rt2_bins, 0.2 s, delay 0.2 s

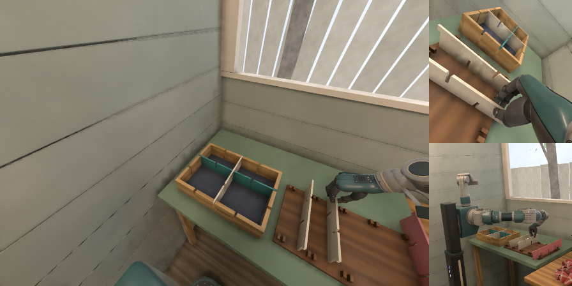R 567 -205 73, 1 0 -100, -4 100 0, 1, tips 15 39 124, 23 54 125, 6 54 125, -10 40 60, -21 40 55. Base. Camera 126 39 571, 64 39 -67, 52 -86 0

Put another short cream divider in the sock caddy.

0 128 128 143 129 131 128 255 128 128 128 128 128 128 128 128 128 128 129 127 128 129 127 128 128 128
